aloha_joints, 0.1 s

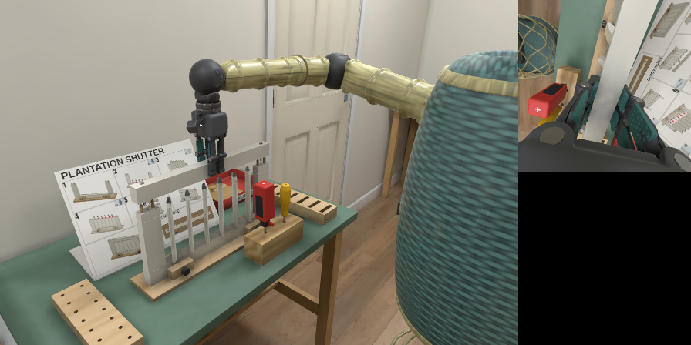R joints 98 32 89 107 98 91 -5, 688 -13 271, 0 1 -100, 98 -18 0, 28. Torso joints 628. Base. Camera 113 673 623, 48 -78 -39, -85 -53 0
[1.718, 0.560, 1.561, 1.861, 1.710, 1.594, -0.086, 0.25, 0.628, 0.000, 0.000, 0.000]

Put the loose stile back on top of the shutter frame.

[1.715, 0.564, 1.558, 1.864, 1.707, 1.591, -0.087, 0.00, 0.628, 0.000, 0.000, 0.001]
